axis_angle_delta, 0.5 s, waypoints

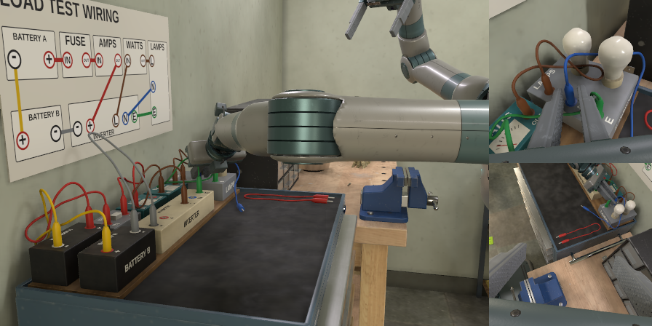R 391 -316 428, 33 56 -76, 86 -51 0, 128. L 793 -29 77, 54 -67 -51, -78 -62 0, 21. Base. Camera 362 1097 344, 26 -94 -20, -96 -27 -1

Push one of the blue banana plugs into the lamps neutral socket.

right position: 0.0 0.0 0.0; rotation: -0.31 -0.86 -0.41 0.1
left position: -2.7 2.4 3.0; rotation: 0.81 0.56 -0.16 5.1; gripper: 2.1
base: 0.0 0.0 0.0
